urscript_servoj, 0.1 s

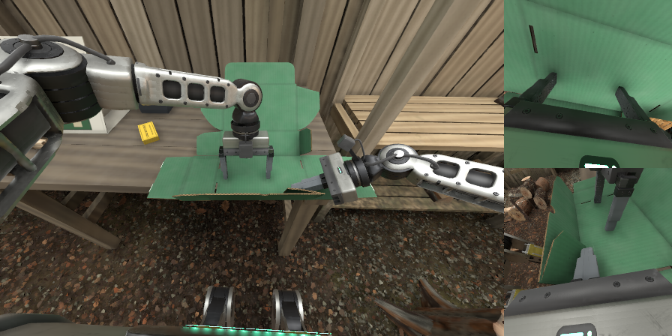R joints 62 65 -83 114 -50 41 -73, 369 -100 850, 0 87 -50, 100 0 0, 0. L joints 96 15 -108 82 112 -80 66, 421 31 837, -26 -2 -97, 6 -100 0, 110. Torso joints 335. Base. Head 3 48. Camera 118 4 1206, 66 3 -75, 4 -100 0
servoj([1.0785, 1.1361, -1.4571, 1.9906, -0.8809, 0.7129, -1.2806]) # right
rq_move(255) # right
servoj([1.6747, 0.2576, -1.8880, 1.4350, 1.9616, -1.3983, 1.1510]) # left
rq_move(1) # left
set_torso([0.335])
set_base([0.000, 0.000, 0.0000])
set_head([0.0443, 0.8453])

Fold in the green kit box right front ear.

servoj([1.0908, 1.1864, -1.4216, 1.9633, -0.8433, 0.7283, -1.2713]) # right
servoj([1.6621, 0.2571, -1.8963, 1.4385, 1.9548, -1.3853, 1.1518]) # left
rq_move(0) # left
set_base([0.000, 0.000, 0.0003])
